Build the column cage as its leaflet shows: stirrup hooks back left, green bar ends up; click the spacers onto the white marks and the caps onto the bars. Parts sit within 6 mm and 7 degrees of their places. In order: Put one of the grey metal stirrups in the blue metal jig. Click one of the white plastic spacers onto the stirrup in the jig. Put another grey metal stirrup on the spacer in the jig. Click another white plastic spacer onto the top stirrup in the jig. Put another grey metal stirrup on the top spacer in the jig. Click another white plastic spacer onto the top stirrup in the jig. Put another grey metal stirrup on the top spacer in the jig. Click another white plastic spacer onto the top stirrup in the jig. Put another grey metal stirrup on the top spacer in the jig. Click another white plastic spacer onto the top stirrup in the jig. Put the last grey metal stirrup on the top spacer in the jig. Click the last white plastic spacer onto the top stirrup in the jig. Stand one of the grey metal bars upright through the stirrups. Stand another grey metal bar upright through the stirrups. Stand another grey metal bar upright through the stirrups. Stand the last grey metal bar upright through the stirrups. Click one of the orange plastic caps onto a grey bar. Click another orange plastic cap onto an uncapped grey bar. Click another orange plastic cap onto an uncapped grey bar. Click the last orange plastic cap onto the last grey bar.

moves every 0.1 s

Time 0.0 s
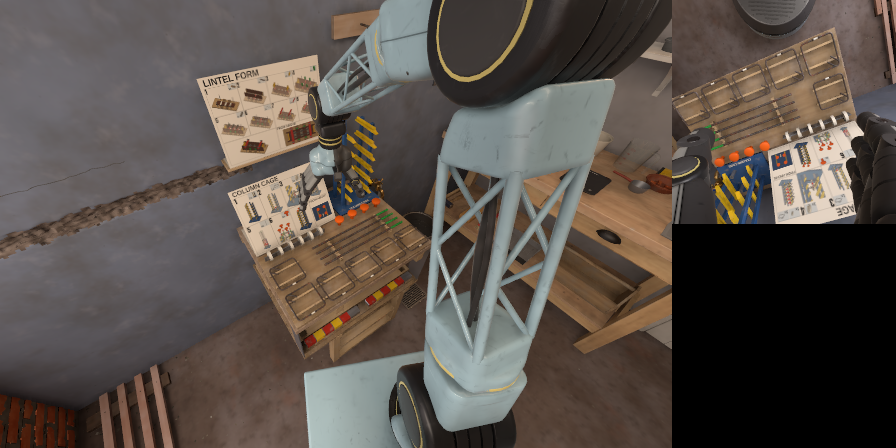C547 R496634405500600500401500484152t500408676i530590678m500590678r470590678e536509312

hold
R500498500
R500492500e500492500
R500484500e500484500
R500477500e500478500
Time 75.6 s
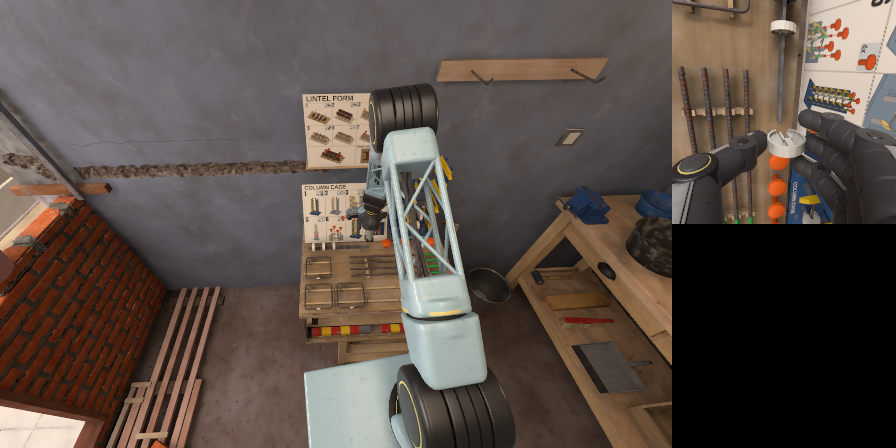C547 R534726448498597523496477597039t500470675i530524677m500532679r470522677e530559374

R548471493e537476487
R549472493500500501500e537478486
R549472494501500500500
R550475495502500500500
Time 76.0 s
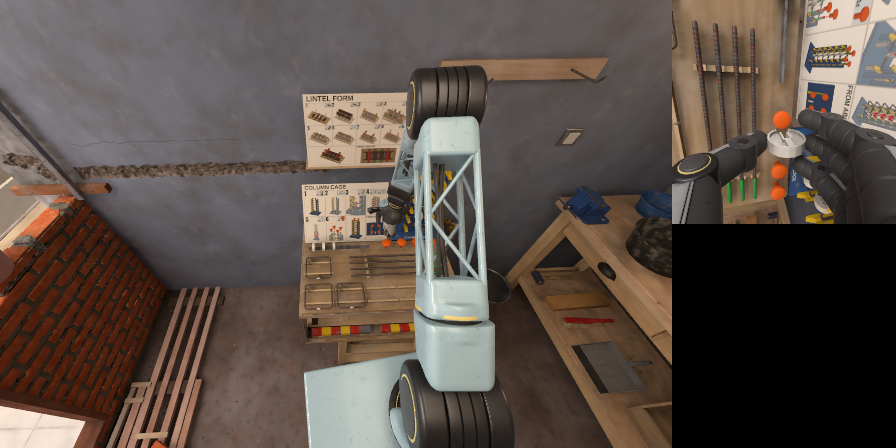C547 R554714445497597523496476597039t500470675i530524677m500532679r470522677e546549368

R551479497502500500500
R553484499502500500500
R554488501502500499500
R555492503502500499500
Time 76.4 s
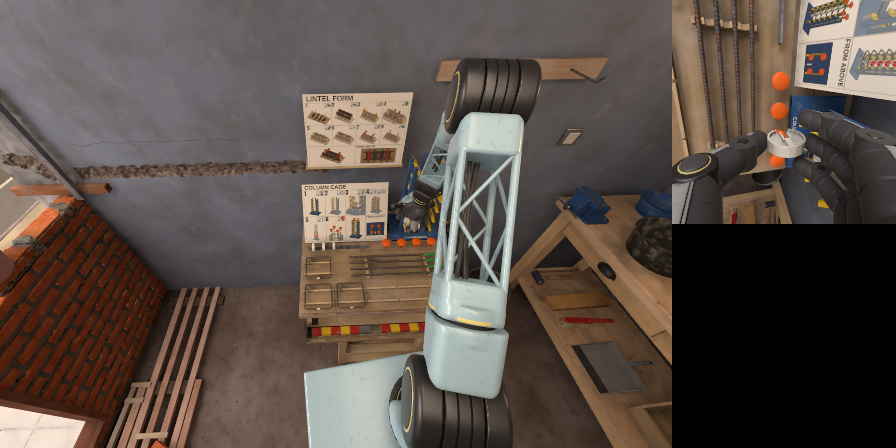C547 R578706445498596527495473596039t500470675i530524677m500532679r470522677e561545363

R554496505502500499500
R554499508502500499500
R550500513
R537499524502500500500
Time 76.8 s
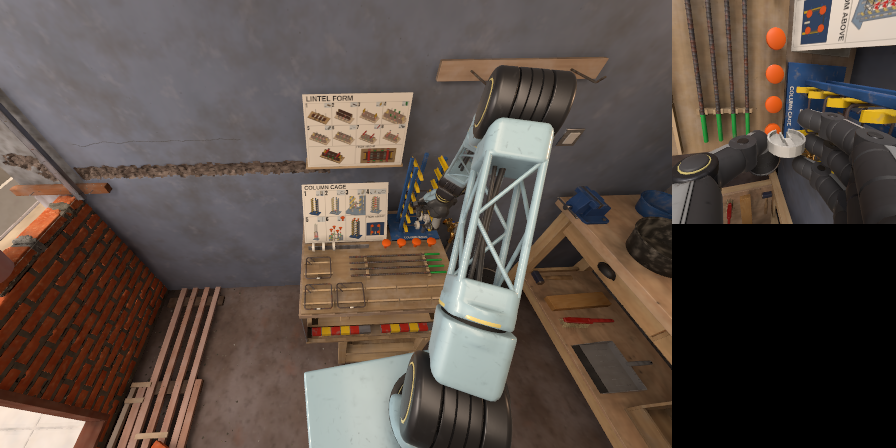C547 R598706448498596529495471596039t500470675i530524677m500532679r470522677e575547362

R523500535
R509500546e490524522
R500500550500500499500e482527525
R496499546t500507499i500499500m500489497
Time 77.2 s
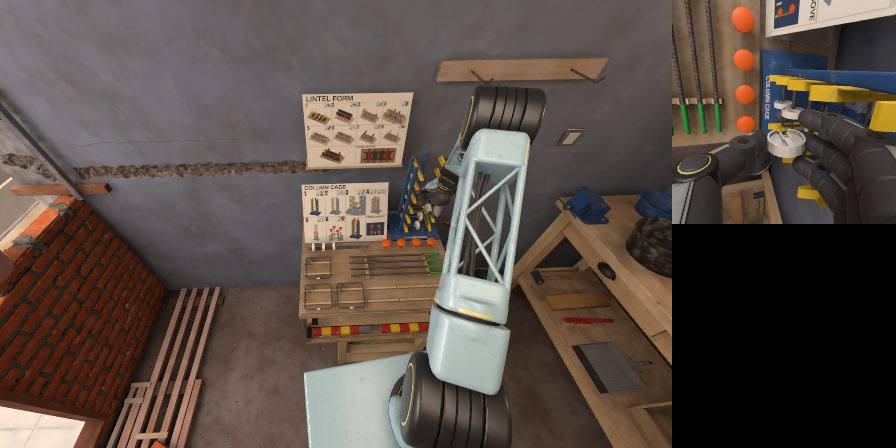C547 R604706468498596529495471596039t500470675i530524677m500532679r470522677e575557369

R498499535
R499499520
hold
hold
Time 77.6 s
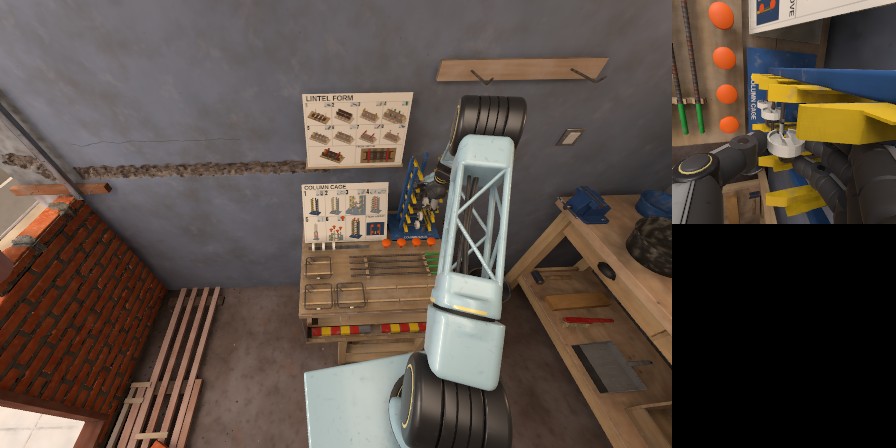C547 R603705475498596529495471595039t500470676i530523677m500532679r470522677e572563374

R499500499
hold
hold
hold
hold
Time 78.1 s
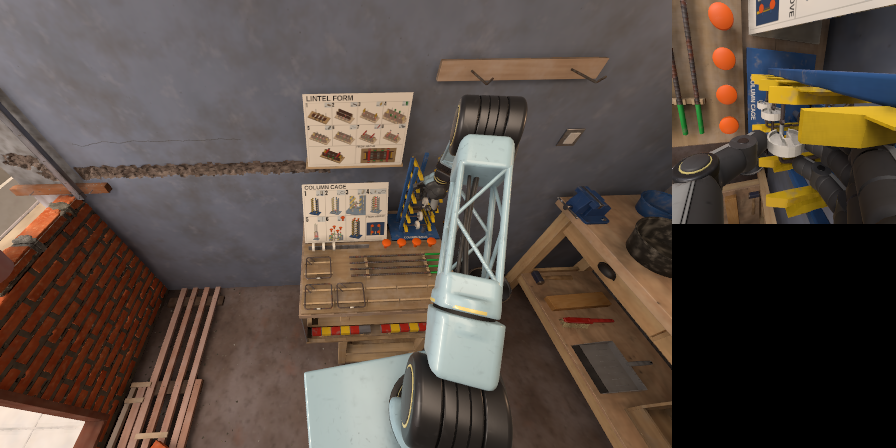C547 R603705475499595530495470595039t500470676i530523677m500532679r470522677e572563374

hold
R501510502
R501519504
R500523504499500500500
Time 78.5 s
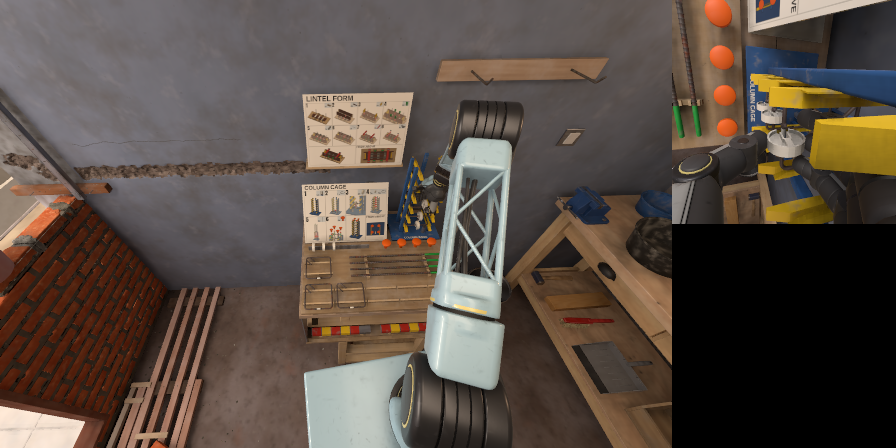C547 R603711476499596529495471595039t500470676i530523677m500532679r470522677e572566375

R500518503t500505499m500492498
R499510500t500502500m500497500
Rt500499500m500501500
Ri500501500r500501500
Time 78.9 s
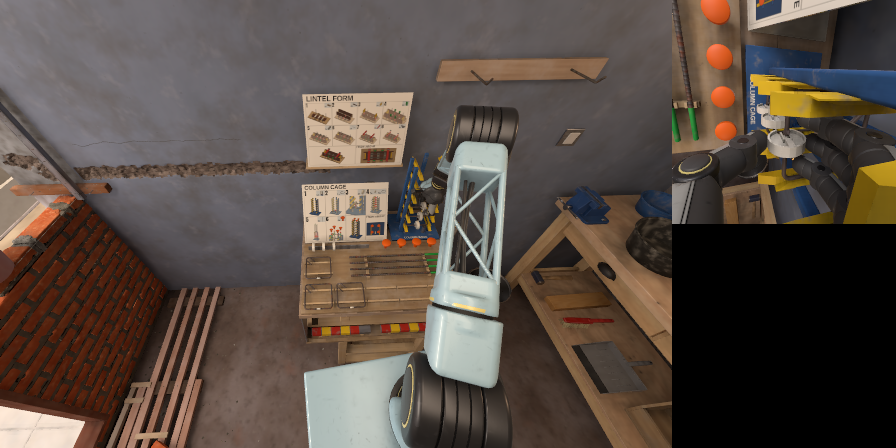C547 R603714476499596529495471596040t500470676i530523677m500534679r470522677e573569377

Rt500499500i500502500r500502500
R500500500t500498500m500500499
Rt500496500i500504500m500503500r500504500
Rt500493500i500508501m500506500r500509501
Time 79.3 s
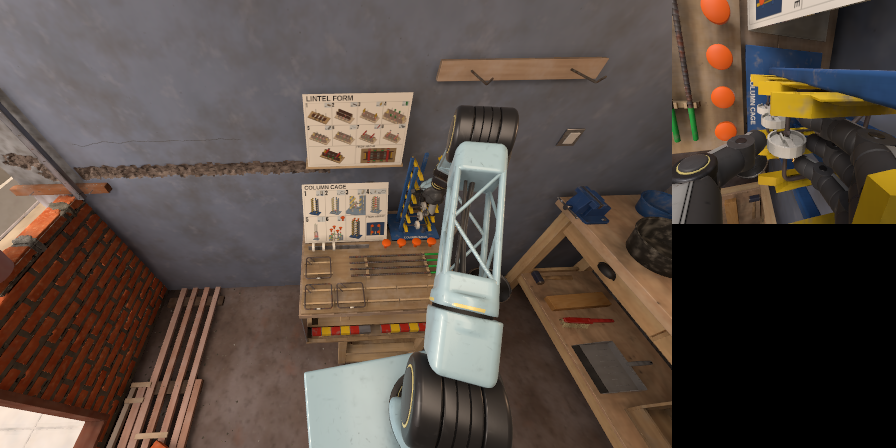C547 R603714476499596529495471596045t500467676i530526677m500536678r470525677e573569377

Rt500495500i500508501m500505500r500510501
Ri500506501m500501500
Ri500504500m500498499
Ri500502500m500497500
Rm500497500r500501500
